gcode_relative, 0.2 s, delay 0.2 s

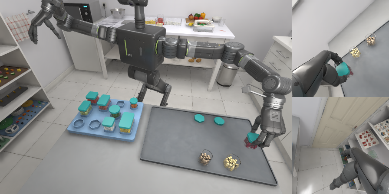R 411 -335 371, 0 0 -100, 94 -34 0, 96, tips 15 -12 123, 21 106 124, 4 106 125, -13 107 122, -28 104 102. L 299 742 127, 0 0 -100, -96 -27 0, 40, tips 16 -19 124, 24 -73 126, 7 -73 125, -10 -43 56, -22 -42 51. Base. Camera 832 528 644, -66 -39 -65, -51 86 0

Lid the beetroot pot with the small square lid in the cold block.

T1 G91 G1 X0.3 Y0.3 Z0.0
T2 G91 G1 X17.5 Y-51.5 Z11.2 A0.0 B-0.1 C-6.6 S25.1
T2 M100 (thumb) -1.5 0.2 0.0
